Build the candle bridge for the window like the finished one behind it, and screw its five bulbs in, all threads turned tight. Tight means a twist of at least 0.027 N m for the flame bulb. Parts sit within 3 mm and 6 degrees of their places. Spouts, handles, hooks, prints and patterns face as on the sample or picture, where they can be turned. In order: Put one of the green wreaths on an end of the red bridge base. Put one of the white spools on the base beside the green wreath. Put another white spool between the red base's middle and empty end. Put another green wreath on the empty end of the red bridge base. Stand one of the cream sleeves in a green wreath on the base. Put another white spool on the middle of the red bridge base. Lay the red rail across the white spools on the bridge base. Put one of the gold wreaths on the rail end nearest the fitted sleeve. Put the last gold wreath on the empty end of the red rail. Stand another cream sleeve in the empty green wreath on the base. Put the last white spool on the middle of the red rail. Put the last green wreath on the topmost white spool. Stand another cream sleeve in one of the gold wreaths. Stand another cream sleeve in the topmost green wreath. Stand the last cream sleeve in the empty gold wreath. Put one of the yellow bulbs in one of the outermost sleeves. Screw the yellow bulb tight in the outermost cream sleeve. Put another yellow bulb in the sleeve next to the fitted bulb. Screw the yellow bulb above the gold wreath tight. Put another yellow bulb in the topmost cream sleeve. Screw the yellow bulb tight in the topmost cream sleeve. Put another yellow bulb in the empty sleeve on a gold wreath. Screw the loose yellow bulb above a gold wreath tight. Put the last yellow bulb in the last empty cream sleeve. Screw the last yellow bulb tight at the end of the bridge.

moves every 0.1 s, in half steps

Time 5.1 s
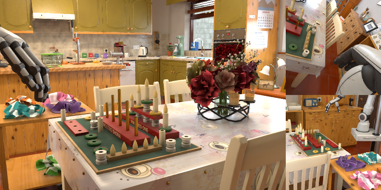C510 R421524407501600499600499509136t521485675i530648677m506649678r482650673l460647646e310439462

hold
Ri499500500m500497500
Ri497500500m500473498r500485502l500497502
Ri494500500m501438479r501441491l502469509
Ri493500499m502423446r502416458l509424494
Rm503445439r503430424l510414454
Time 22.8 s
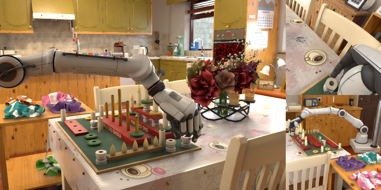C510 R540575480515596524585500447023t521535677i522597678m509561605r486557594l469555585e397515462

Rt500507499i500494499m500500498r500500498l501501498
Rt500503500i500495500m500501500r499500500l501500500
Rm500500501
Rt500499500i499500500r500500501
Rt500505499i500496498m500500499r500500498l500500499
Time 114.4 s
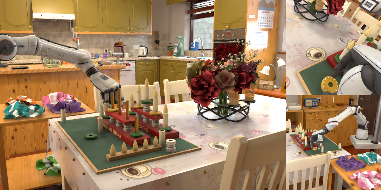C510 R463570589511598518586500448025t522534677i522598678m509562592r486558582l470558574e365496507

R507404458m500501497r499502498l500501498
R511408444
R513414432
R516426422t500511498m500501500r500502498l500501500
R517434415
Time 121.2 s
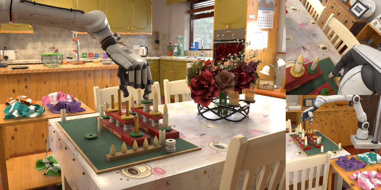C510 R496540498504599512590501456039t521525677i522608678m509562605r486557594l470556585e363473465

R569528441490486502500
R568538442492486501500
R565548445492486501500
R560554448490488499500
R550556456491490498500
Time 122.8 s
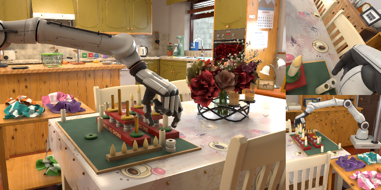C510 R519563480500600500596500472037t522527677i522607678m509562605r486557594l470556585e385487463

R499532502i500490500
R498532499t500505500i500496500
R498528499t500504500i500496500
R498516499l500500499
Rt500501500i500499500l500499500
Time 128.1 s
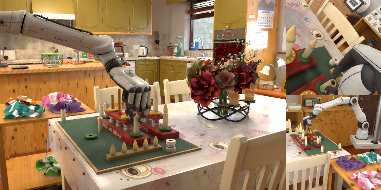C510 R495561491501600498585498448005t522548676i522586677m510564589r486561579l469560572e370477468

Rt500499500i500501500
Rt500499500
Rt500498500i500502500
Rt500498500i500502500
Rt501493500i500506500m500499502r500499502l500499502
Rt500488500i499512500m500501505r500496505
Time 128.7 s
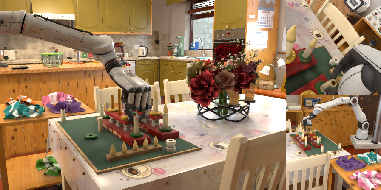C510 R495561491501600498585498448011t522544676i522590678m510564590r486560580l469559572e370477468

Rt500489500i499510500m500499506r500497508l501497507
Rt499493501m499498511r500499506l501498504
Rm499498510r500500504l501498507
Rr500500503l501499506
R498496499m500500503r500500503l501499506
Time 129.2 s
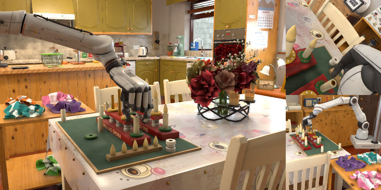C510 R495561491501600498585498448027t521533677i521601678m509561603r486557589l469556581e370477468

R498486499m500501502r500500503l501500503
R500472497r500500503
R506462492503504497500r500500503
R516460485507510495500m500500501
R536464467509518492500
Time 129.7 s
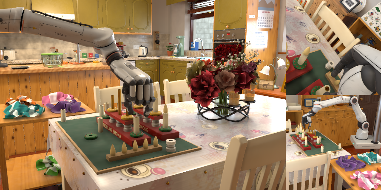C510 R497554490503600500583498445027t521533677i521601678m509562605r486557593l470556584e369477467

R556474453512524489500
R569492443515528489500
R575508440516530487500
R572528443514528486500
R567542446513526485500
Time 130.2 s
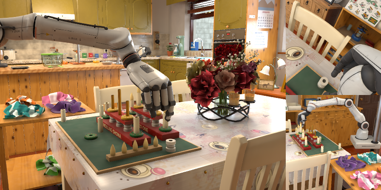C510 R518555475515598512565499424027t521533677i521601678m509562605r486557594l470556584e381485465

R548554459510522488500t500499500
R530558473509516489500
R513548488505510494500
R503530497501506496500
R498512499
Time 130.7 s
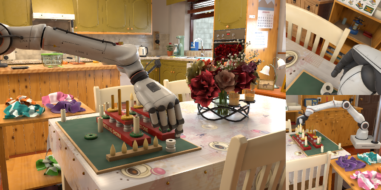C510 R525567470523596515555500417028t521532677i521601678m509562605r486557594l470556584e388490464

hold
hold
hold
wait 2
R499508502
R499518502
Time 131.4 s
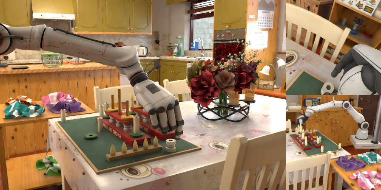C510 R525569470523596515556500417028t521532677i521601678m509562605r486557594l470556584e388491464

R497528500
R497530500
R498526499
R498516499
R498504499501500498500
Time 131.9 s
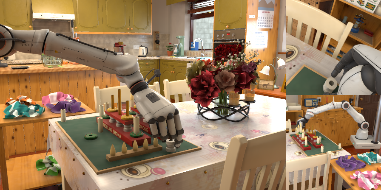C510 R525575470523596515556500417028t521532677i521601678m509562605r486557594l470556584e389492464

hold
hold
hold
R498498499t500504500
Rt500506500i500493501
Rt500506500i500490501
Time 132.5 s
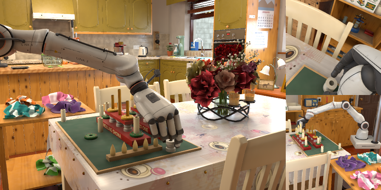C510 R525575470523596515556500417022t521536677i522598678m509562605r486557594l470556584e389492464

Rt500506500i500490500
Rt500505500
Rt500502499i500496499
Rt501506498i501491498m500500498r500500498l500500499
Rt501511497i502486497m500499495r500500496l500500496
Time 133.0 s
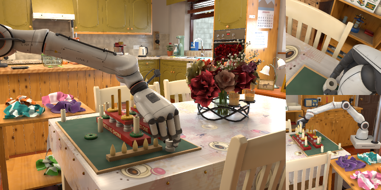C510 R525575470523596515556500417014t521540676i522589678m509562604r486557593l470556584e389492464

R498496499t501515497i502485496r500500496l501500496
R497486500500498500500t501515496m500500495r500500496l501501496
R495472503t501514496m500500495r500500496l501501496
R481454513500494500500t501511497i502490497r500500496
R468442528500488500500t500509498i501491498m500500496r500501496l500501497
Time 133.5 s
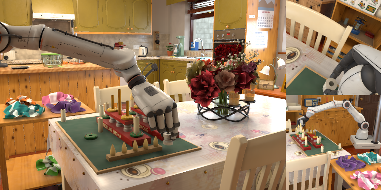C510 R522568472523596516559500419013t522541676i522588678m509561596r486557586l470557578e386489464

R455432540500486500500t500508499i501492498m500500496r500501496l500501497
R447430547502488501500m500500496r500501496l500501497
R442432550502488501500t501507499i501493498m500501496r499501497l500501497
R440436552500486503500t500505499i500495499r499502498
R439438553500486503500t500504499i500496499m500501500r499502500l500500501
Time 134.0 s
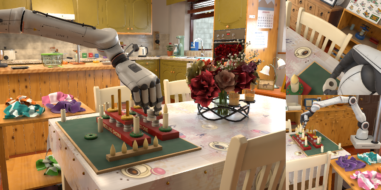C510 R507550486520596519568500427014t521540677i522589678m509562591r486559581l469559573e372478465

R438438555502488501500t500503499i500497499m500500503r500501503l501499503
R438440555500488500500i500497499m500500505r500499504l501499504
R436442556499486502500t500502499i500498499m499500506r500499505l501499504
R436444556500486503500t501505499i501495499m499500505
R436446556500486503500t500508498i501492498m500500501r499500500l501500500
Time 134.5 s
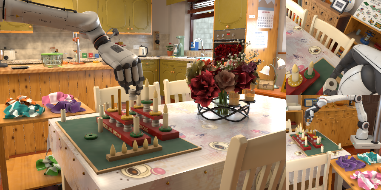C510 R490535502519596521576499436014t521540676i522590678m509562598r486559587l470557579e357470464

R435448558502486501500t501512498i502488497m500501497r500501497l500501497
R434452559502484501500t501514497i502486496m500500496r500501496
R440462552502486501500t501513497m500500496r500501496l500501497
R451476542500486503500t501511497i502489497m500500496r500501496l500501497
R467494527500488503500t501509498i501490498
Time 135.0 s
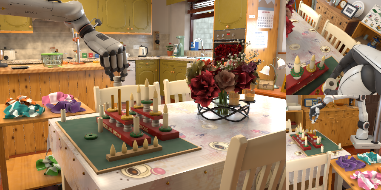C510 R475525517516596523584499446013t521541676i522589678m509562591r486560581l469559574e346466463

R483506514502492501500t501507498i501491498m500501497r500501498l500501498
R495506503i500492498m500501498
Rt500505499i501494498m500501500l501500500
R498498496502500501500t500504499i501495498m500500502r500500501l501499502
Ri501496499m500499504r500499503l501499503
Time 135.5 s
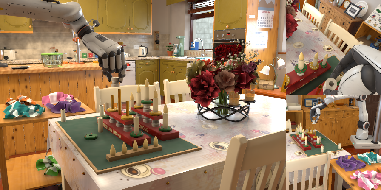C510 R474526518515596524585500448015t522540676i522589678m509564590r486561580l469559573e345466463

R498498499t500508498i501493498
R503498508t500512497i501489497m500500501r500500501l501500500
R510500516498500499500t501514497i502486496m500501498r499501498
R513504519496500499500t501514497i502485496m500501497r499501497l500501498
R511506518l500501498
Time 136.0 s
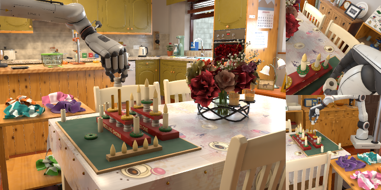C510 R476527521515596522585499448014t521541676i522588678m509563590r485560581l469559574e348467465

R505510512i502486496r500501498
R502510504t501512498i501488497m500501499
R498510499t501510498i501490497
R497510497t501509498i501491498
R497512497t501506498i501493498
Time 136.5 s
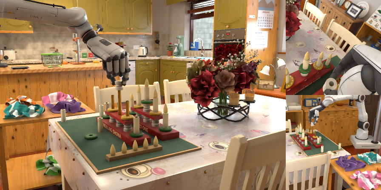C510 R477530523515596522585499448014t521541677i522589678m509564589r486561580l469559573e350468466

R500516497t501505499i501495499m500499501r500500501l501499501
R500530497t501503499i501496499m500499503r500499502l501499502
R497544497t500505499i500495499m500498504r500498503l501499503
R497552497i500495499
R497554497t500507499i501494499r500500501
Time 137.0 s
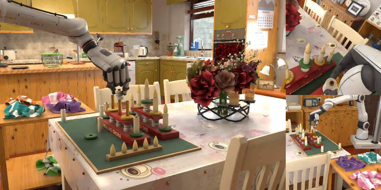C510 R477542523515596522585499448014t521540677i522589678m510562593r486559583l469558575e350468467

R497556497i501493498m500501500
R497554497t500505499i501494498
R498548499t500503499i500495498m500500501
R497542497i500496499m499500503r500499501l501499501
R497530497t501506499i501494499r500499502l501499502
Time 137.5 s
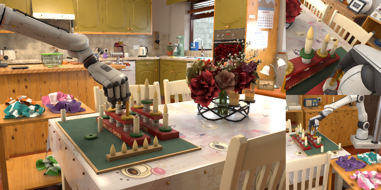C510 R477556523515596522586499448014t522541676i522590678m509562595r486559584l469558576e352469468

R497516497t501509498i502490498m499500500r499500500l501500500
Rt501512497i502486496m500501497r500501498l500501498
Rt500510498i501488497m500501496r500501496l500501497
Rt500508498i501490497m500501496l500501497
Ri501491498r499501497
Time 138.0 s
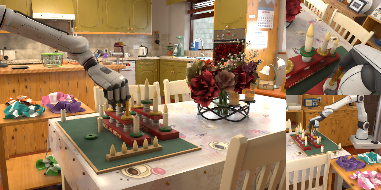C510 R477557523515596522585499448014t522541676i522589678m509564590r486560581l469559573e353469468

Rt500505499i501493499m500500499r500501499
Rt500502500i500498500m500500501l500500501
Rt500499500i500500499r500499501
Rt500499500i500501500
Rt500498500i500502500m500500501
Rt500498500i500502500
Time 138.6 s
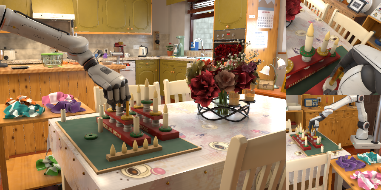C510 R477557523515596522585499448017t522539677i522592679m509564591r486559581l468559574e353469468

Rt500495500i500507500m500499502r500500502l501499502
Rt500490500i500511500m500499507r500499506l500500504
Rt500485500i500515500m500501506r500499505l501498506
Ri500512500m500501506l501499504
Rm500499507r500500503
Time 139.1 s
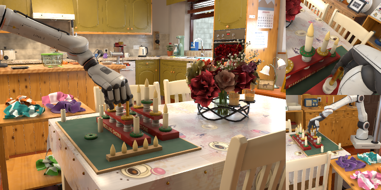C510 R477557523515596522585499448039t522525677i522607679m509564598r486558587l469557580e353469468

Rl500500502
Rm500499505r500500503l500500502
Rr500500503l500500502
Rr500500503l501500502
Rr500500503
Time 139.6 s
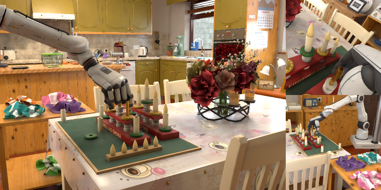C510 R477557523515596522585499448042t522522677i522610679m509562605r486558591l469557582e353469468

R498494499r500499502l501499501
R498482499l500499501
R497468497r500499501
R489454491l501499501
R480446483
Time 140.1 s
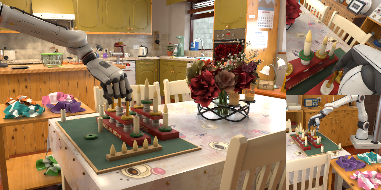C510 R475550522515596522585499448042t522522677i522610679m509562605r486557594l470555584e351468467

R462456470
R446484459
R431514449502500501500
R425538444
R429558448502500501500
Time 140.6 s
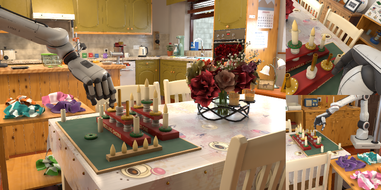C510 R459552510515596523585499448042t522522677i522610679m509562605r486557594l470555585e336464457

R437574454
R452578464
R465576476500500503500
R482556487
R492536494
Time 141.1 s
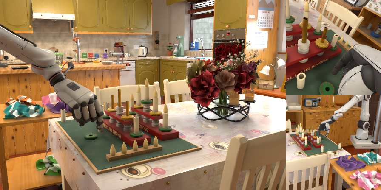C510 R449571503514596524586500448042t522522677i522610679m509562605r486557594l470555585e331463454

R497516497
hold
hold
R501508498
R503518500
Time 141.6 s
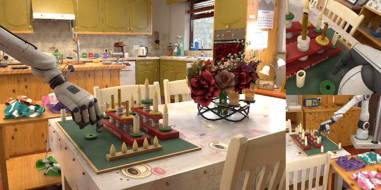C510 R449574503514596524586500448042t522522677i522610679m509562605r486557594l470555585e332463455

R501528498
R498530499
R498524499
R498516499
hold
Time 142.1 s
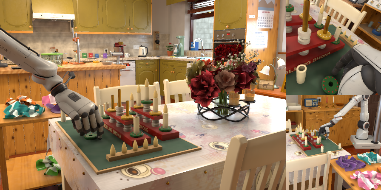C510 R450580504514596523586500448042t522522677i522610679m509562605r486557594l470555585e335464457

hold
Rt499504500i499496500
Rt500509500i500491500
Rt500513500i500487500
Rt500512500i500492499
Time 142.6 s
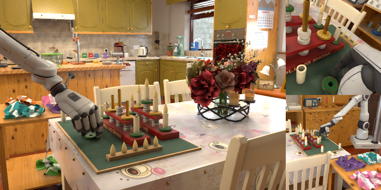C510 R450580504514596523586500448031t521530677i522603679m509562605r486557594l470555585e335464457

Rt500503500i500494499m500500499r500500499l500500499
Rt500506499i500491498m500500496r500501496l500501497
Rt501509497i501487497m500499495r500500496l501500496
Rm500500495r500500496l501501496
Rt500511498i501488498m500500495r500500496l501501496
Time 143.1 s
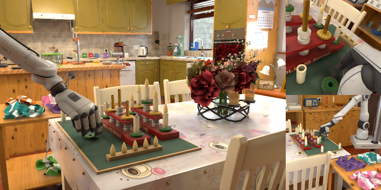C510 R449580504514596524586500448025t521533676i522598678m509562600r486557589l470556580e335464457

R498496499t501512498m500500496r500500496
R500492497m500500496r500501496l500501497
R501482498m500500496r500501496l500501497
R503468500
R510448506m500500496r499501496l500501497
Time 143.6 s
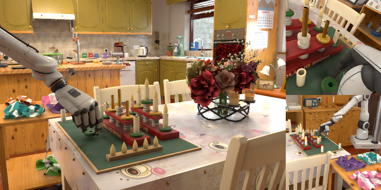C510 R450575504514596524585500448025t521534676i521598678m509562593r486558583l470558575e334463456

R521430513
R533412517m500501497r499501497l500501498
R538408520
R542408522m500502498r500502499l500501499
R543410524
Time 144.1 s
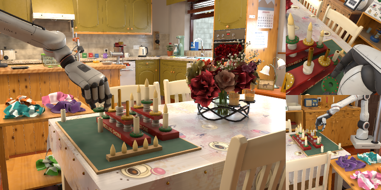C510 R458554508514596523585500448026t521534676i521598678m509563590r486559580l469559573e334463456

R546410523
R546414523r500502499
R542426522
R536442520
R524464512
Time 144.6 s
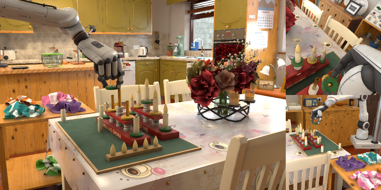C510 R471532515513596523586501448026t521534676i521598678m509564589r486561579l469560572e342465461

R515480507
hold
hold
R498500496501500498500
R500498497
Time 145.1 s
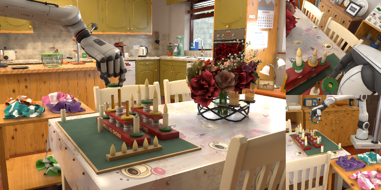C510 R472530516514596524586500448026t521534676i521598678m509564589r486561579l469560572e344466461

R500498500
R503498508
R511500518t500512498i502489498
R516502524502500501500
R518504526
